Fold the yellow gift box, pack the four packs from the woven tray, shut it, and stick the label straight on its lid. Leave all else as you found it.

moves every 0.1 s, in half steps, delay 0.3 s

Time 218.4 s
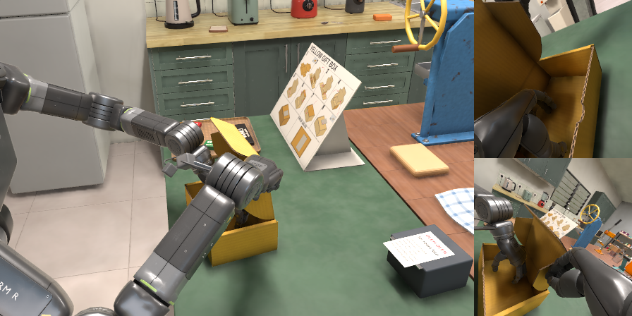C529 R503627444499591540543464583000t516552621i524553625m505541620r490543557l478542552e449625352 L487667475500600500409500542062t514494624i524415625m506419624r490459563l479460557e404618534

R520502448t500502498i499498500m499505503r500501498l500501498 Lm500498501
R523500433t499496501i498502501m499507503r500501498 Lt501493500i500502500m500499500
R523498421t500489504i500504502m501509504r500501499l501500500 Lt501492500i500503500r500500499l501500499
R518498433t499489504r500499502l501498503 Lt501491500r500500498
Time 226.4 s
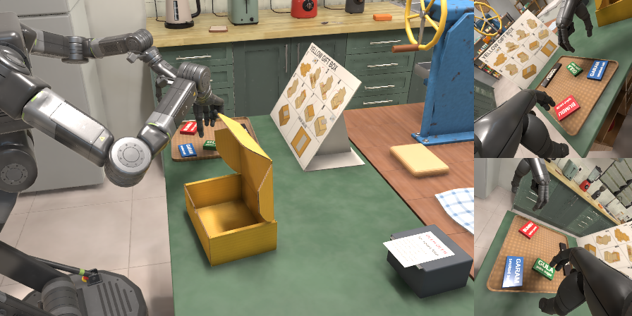C529 R471644562499600499526501597061t515509625i524584625m506585625r490540566l479539559e433623472 L440644616499600499404499526074t515498625i524409625m506409625r490459566l478460559e345609658

hold
R498496497
hold
R499498498 L497498499500500500500
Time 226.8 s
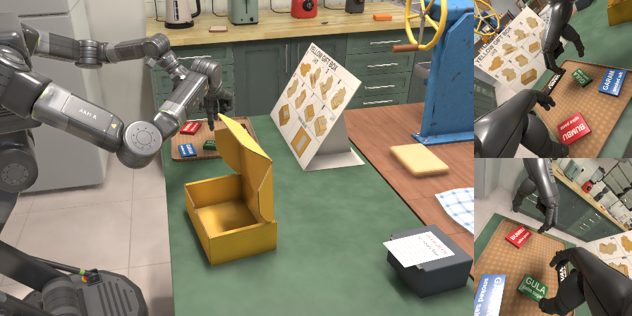C529 R477647576499600499524501597061t514509625i524585625m506585625r490540566l479539559e436621488 L453646610499600500403499524074t515498625i524409625m506409625r490459566l478460559e360611650

L500498500
R499498498
R496498498
hold
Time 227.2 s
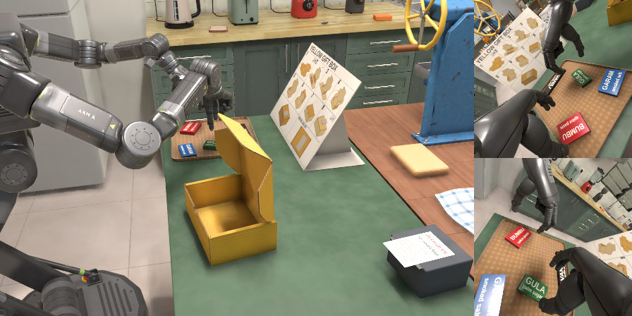C529 R477646576500600500524500597061t514509625i524585625m506585625r490540566l479539559e436621488 L453646610500600500403500524074t515498625i524409625m506409625r490459566l478460559e360611650

hold
hold
R499504498 L498504501e499496503
R497536495501492502500 L497538499e495510499
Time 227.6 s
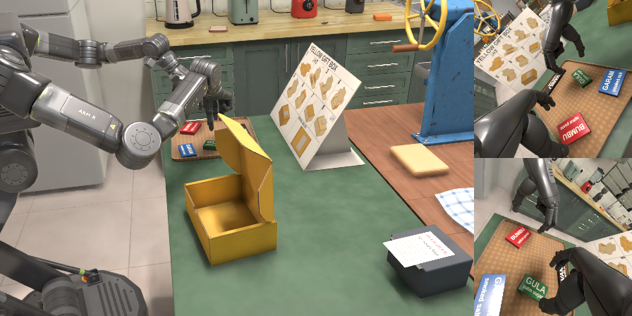C529 R476646575500600500524500597061t514509625i524585625m506585625r490540566l479539559e436621488 L453646610500600500403500524074t515498625i524409625m506409625r490459566l478460559e360611650

R496568493503486501500 L497570499500498500500
R495576496502488499500 L498578497
R496564498 L499564498
R497546499 L497546499
R497530499 L497530499
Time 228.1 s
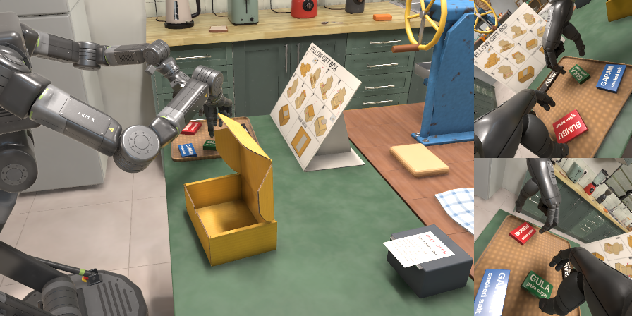C529 R476654575499600500519500598061t514509625i524585625m506585625r490540566l479539559e434624487 L453654610500600500403500524074t515498625i524409625m506409625r490459566l478460559e359613649

R499514498 L497514499
R499504498
hold
Rt501502500i500497500m501497500 Lt500498500i500504500m500503500
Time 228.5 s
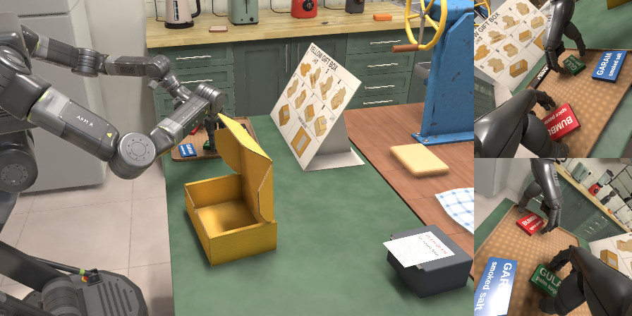C529 R476665575500600501517500599061t514509625i524585625m506585625r490540566l479539559e432627487 L453665610500600500403500523074t515498625i524409625m506409625r490459566l478460559e357618647

Rt501504500i500495500m501495500 L500498500t500495500i500506500m500505500
Ri500495500m500495500 Li500506500
Rt500504500i500495500m500495500 Lt500496500i500506500m500505500
Rt500504500i500495500m500495500 Lt500496500i500506500m500505500
Rt500504500i500495500m500495500 Lt500496500i500505500m500505500
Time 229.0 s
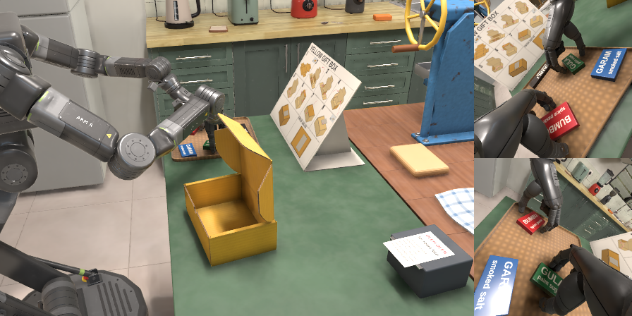C529 R476666575500600500517500599057t515510625i524582625m506582625r490540566l479539559e431628487 L453666610500600500403500523069t515496625i524412625m506411625r490459566l478460559e357618647

Rt500504500i500495500m500495500 Lt500496500i500505500m500505500
Rt500504500i500495500m500495500 Lt500496500i500505500m500505500
Rt500505500i500495500m500495500 Lt500496500i500505500m500505500
Rt500505500i500495500m500495500 Lt500496500i500500501m500505500
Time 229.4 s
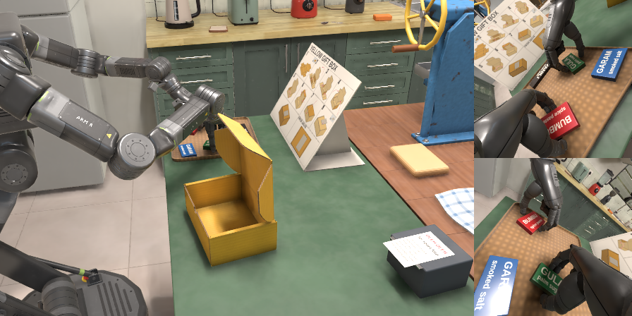C529 R476666575500600501517499599046t515515625i524576625m506576625r490540566l479539559e431628487 L453666610500600500403500523057t515491625i524419625m506417625r490459566l478460559e357618647

Rt500501500i500499500m500499500 Lt500500499m501500500
Rt500506499i499498499m500498499r500500499 Lt500495500i500502500m500501500
Rt501510498i499496499m500496498r500500497l500500498 Lt500491499i500505499m500504499r500500497l501500498
Rt501513498i499494499m500495498 Lt500488499i499506498m500506498
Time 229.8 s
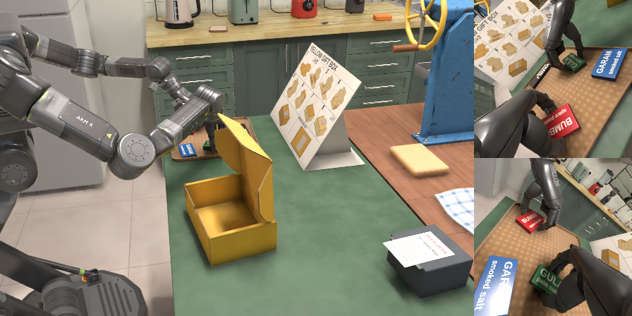C529 R476666575500600501517499599038t515518625i524571626m506571626r490540566l479539559e431628487 L453666610500600500403500523051t515488625i524423625m506422625r490459566l478460559e357618647

Rr500500497l501500497 Li499505499l501500497
R497498499t500512498i499493499m500494499r500500497 Lt501488499i499507500m500507499r500500497
Rr500500497l501501498 Li500506500l500500498
Rr500500497l500500498 Lr499500497l500500498
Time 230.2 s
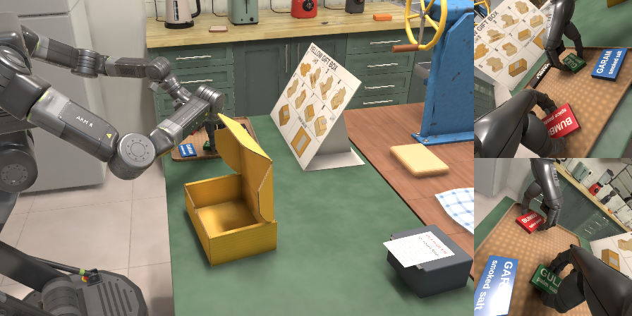C529 R476666575500600500517500599037t515519624i524571625m507571625r490540564l479539558e431628487 L453666610500600500403500523049t515487624i524424625m506423625r490459564l479460558e357618647

L499498498r499500497l500499498
R499500498t501512498m499494498r500500497l500500498
Lr500499497l500499498
Rr500501498l500501498 L497500499
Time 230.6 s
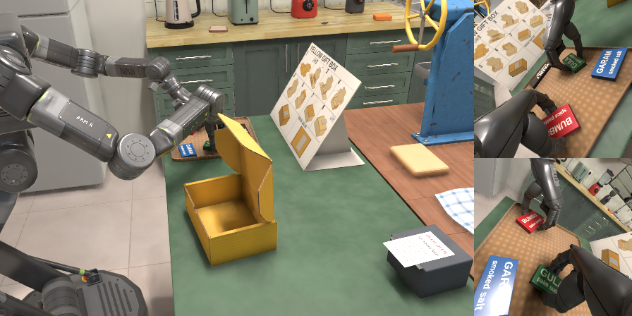C529 R476666575500600501517499599036t515519625i523571626m507570626r490540561l479540555e431628487 L453666610500600500403500523047t515486624i524424626m506424625r490460561l479460555e357618647

hold
Lr500499499l500499498
R499498498r499501499l500501499 L499496498
R499482498500502500500 L497480499500502500500
R499458498500504500500 L499454498500504500500r500499499
R498426501500506500500r500502499 L500422500
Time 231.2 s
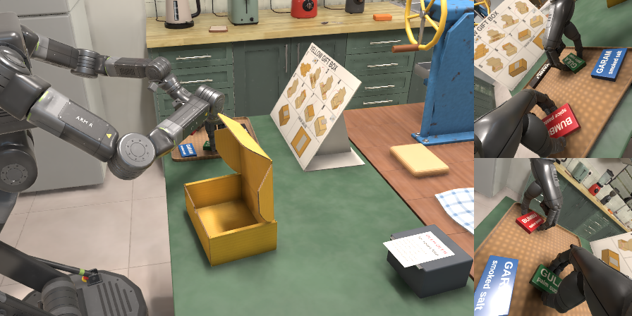C529 R476666575500600501517499599036t515519625i523571626m506570625r491541557l479541552e431628487 L453666610500600500403500523047t515486624i524424626m506424625r490458557l478458551e357619647

R497406499500506500500 L496402500500504500500
R494404490500504500500 L486400504
R489414478500504500500 L472414507500504500500
R483436459500506500500 L447442517e464470533
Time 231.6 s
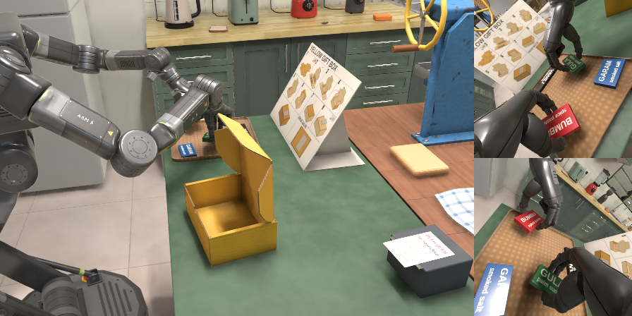C529 R476655575500600500520500598036t515519625i523571626m506570625r490542556l478542551e433626486 L453655610500600500403500525047t515486624i524424626m506424625r490457556l478458551e358615648

R473456439500506500500 L426462528500504500500
R465478418498506501500 L408480534
R461488407 L398492535498504501500
R460494401500504500500 L394494537498504501500
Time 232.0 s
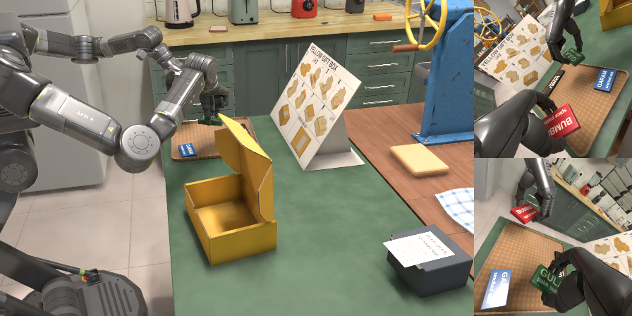C529 R474640569500600501524499597036t515519625i523571626m506570625r490543556l478542551e436621483 L445639613500600500404500528047t515486624i524424626m506424625r490457556l478458551e355608654

R458496402501504502500 L394496537501504502500
R461496402501506502500 L397496538501504502500
R462496404 L399496537
R461496402498504501500 L397494538498504501500
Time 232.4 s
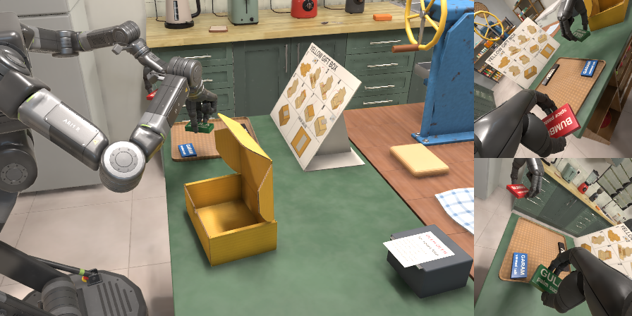C529 R465638549501600500527499596036t515519625i523571626m506570625r490543556l478542551e432622464 L424637621500600500405500530047t515486624i524424626m506424625r490457556l478458551e335604662

R461496402498506501500 L396494536
R460496401498506501500 L396494536500504500500
R462496404500504500500 L404494534
R469496421500504500500 L440496524
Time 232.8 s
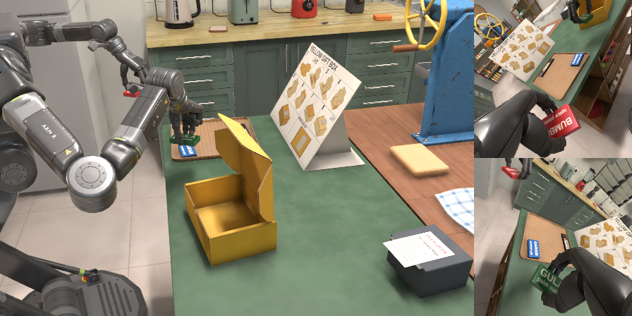C529 R457637529500600501530499595036t515519625i523571626m506570625r490543556l478542551e422619443 L402637629500600500406500533047t515486624i524424626m506424625r490457556l478458551e310595666

R476498440 L480498510
R481498453499502503500e458444453
R485498460e460480472
R493500476
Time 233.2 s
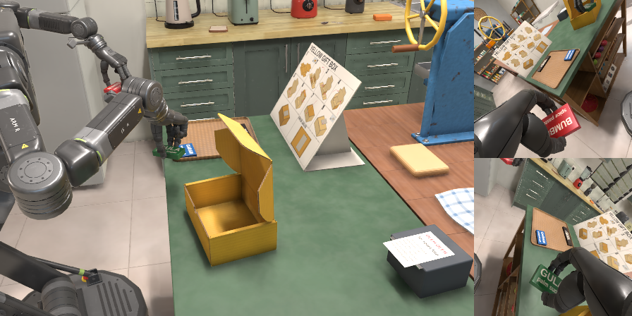C529 R449636510501600501534499594036t515519625i523571626m506570625r490543556l478542551e409606422 L386636635501600500406501534047t515486624i524424626m506424625r490457556l478458551e289577663

L500498500
R502498499
R502498499
hold
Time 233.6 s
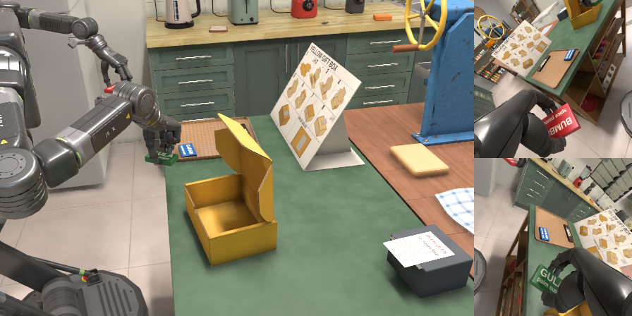C529 R446636504500600501534499594036t515519625i523571626m506570625r490543556l478542551e401600415 L386636635500600500406500534047t515486624i524424626m506424625r490457556l478458551e289577663

hold
hold
hold
Rt500512497i500494498 L497500499
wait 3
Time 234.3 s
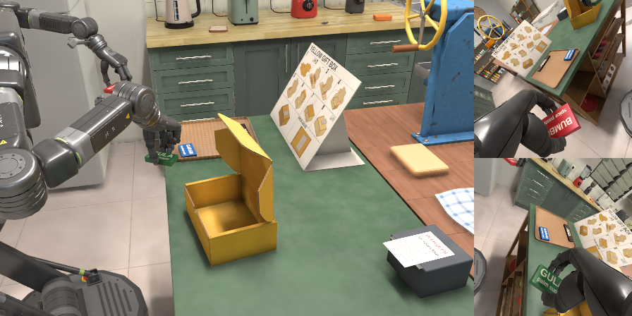C529 R446636503500600501535499594036t515519625i523571626m506570625r490543556l478542551e400600415 L386636635500600500406500534047t515486624i524424626m506424625r490457556l478458551e289577663

hold
B500497500
B499491498
B499483497
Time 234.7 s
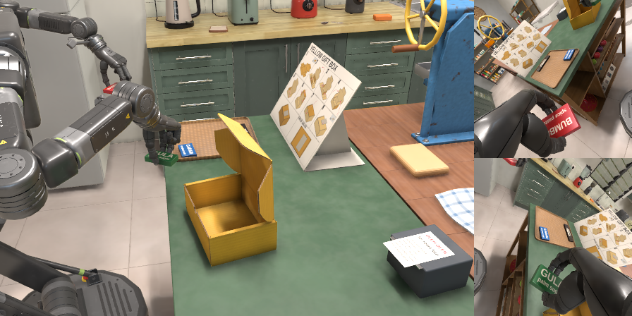C529 R446636503500600501535499594036t514519624i524570625m506570625r490543556l478542551e400600415 L385636635500600500406500534047t515486624i524424626m506424625r490457556l478458551e289577663

R504500495500500500500 B498475495
R505502492 B497467494
B497459492
B497454491
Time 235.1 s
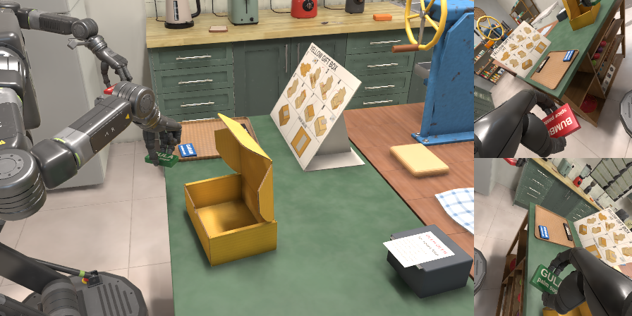C529 R447636500500600500535500594036t514519624i524570625m506570625r490543556l478542551e401600411 L387636633500600500406500535047t515486624i524424626m506424625r490457556l478458551e291577660

L502498499 B496448490
B495444490
B495440489
B495438488
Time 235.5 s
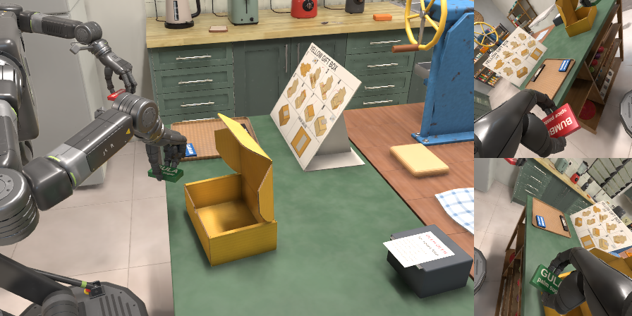C529 R453636481500600500537500593036t514519624i524570625m506570625r490543556l478542551e404600394 L395636615500600500407500537047t515486624i524424626m506424625r490457556l478458551e300577645

B495436487
B495434487
B495434488
B495436488
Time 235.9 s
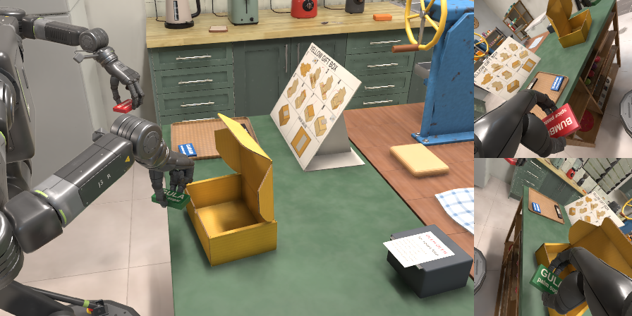C529 R459636453500600500540500592036t514519624i524570625m506570625r490543556l478542551e408600367 L407636589500600500408500540047t515486624i524424626m506424625r490457556l478458551e312577622

B495438488
Rt502512498 B495442489
B495446490
B496450491
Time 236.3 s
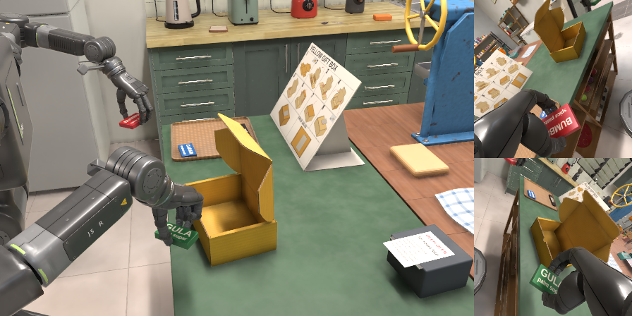C529 R466636422500600500544500590036t514519624i524570625m506570625r490543556l478542551e412600338 L419636559500600500410500543047t515486624i524424626m506424625r490457556l478458551e325577596

B497457492
B497463493
B497470494
B498478496
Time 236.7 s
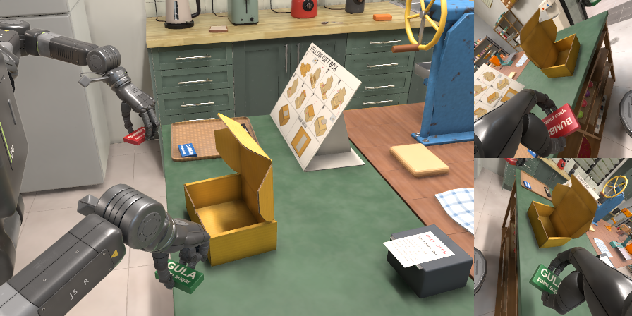C529 R471636395500600501546499589036t515519624i524570625m506570625r490543556l478542551e414600313 L428636533500600500411500546047t515486624i524424626m506424625r490457556l478458551e335577574

B499486497
hold
hold
hold
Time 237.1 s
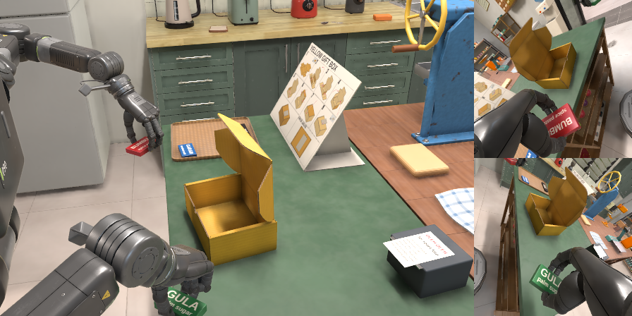C529 R473636380500600501548499588036t515519624i524570625m506570625r490543556l478542551e415600299 L432636519500600500412500548047t515486624i524424626m506424625r490457556l478458551e341576561

hold
hold
hold
hold
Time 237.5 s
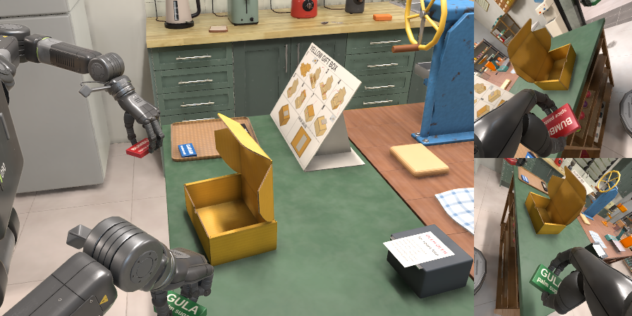C529 R473636379500600500548500588036t515519624i524570625m506570625r490543556l478542551e415600298 L433636518500600500412500548047t515486624i524424626m506424625r490457556l478458551e341576560

hold
hold
R500500531498506501500
R496502556498514501500e545506517
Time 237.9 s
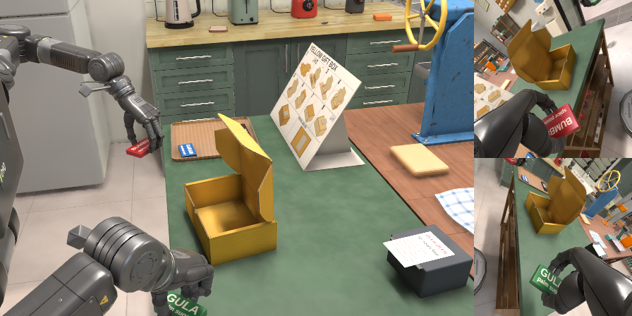C529 R473636378500600500548500588036t515519624i524570625m506570625r490543556l478542551e415600298 L433636518500600500412500548047t515486624i524424626m506424625r490457556l478458551e341577560

R495502570498518501500e551566542
R493502586499518503500e562602570
R491502598499520503500t500512499m500494498e574602593 Lt501488499m499507498
R491502606498524501500
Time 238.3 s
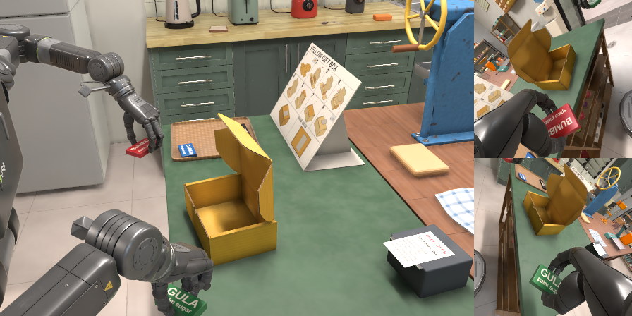C529 R473636384499600499552501585036t515519624i524570625m506570625r490543556l478542551e419599299 L433636518500600500412500548047t515486624i524424626m506424625r490457556l478458551e341577560

R492502605498524501500
R491500603498524501500e570548619
R493502602498524501500e563536621
R502502601498524501500
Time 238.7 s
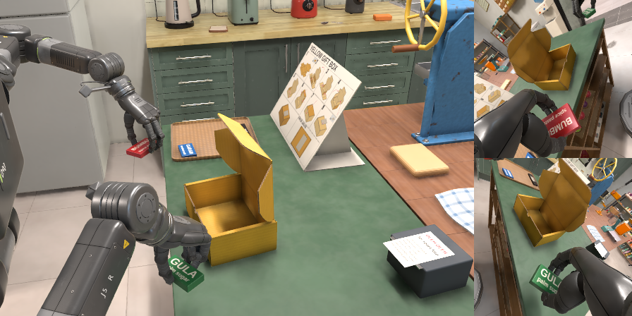C529 R471638404497600499565503576036t515519625i524570625m506570625r490543556l478542551e434620318 L433636518500600500412500548047t516486624i524424626m506424625r490457556l478458551e341577560

R506504601499524503500
R514504599499522503500
R523506598498522501500
R528506598498524501500
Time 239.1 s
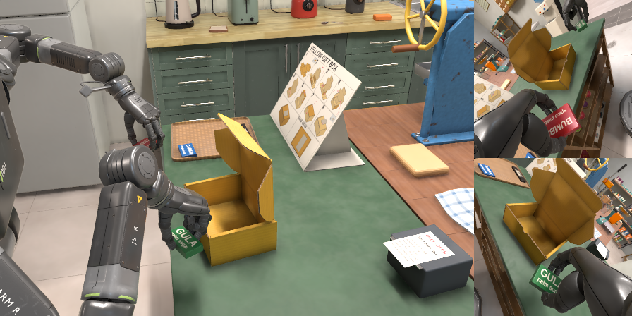C529 R470638426496600498577505564036t515519625i524570625m506570625r490543556l478542551e448629344 L433636518500600500412500548047t516486624i524424626m506424625r490457556l478458551e341577560

R528506598499524503500
R527506596499524503500e526466591
R526510591498522501500e536444572
R523528566500516500500e530450543
